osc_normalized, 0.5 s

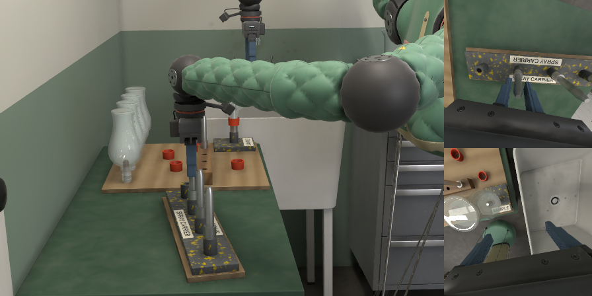R 525 -439 281, 0 0 -100, 0 -100 0, 110. L 717 247 133, 0 0 -100, 1 100 0, 26. Base. Camera 706 1569 553, -4 -96 -27, -100 5 -1

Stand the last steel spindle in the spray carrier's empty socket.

[0.002, 0.000, -0.001, 0.000, 0.000, 0.000, -1.00, -0.004, -0.003, 0.233, 0.002, 0.005, 0.000, 0.30, 0.000, 0.000, 0.000]
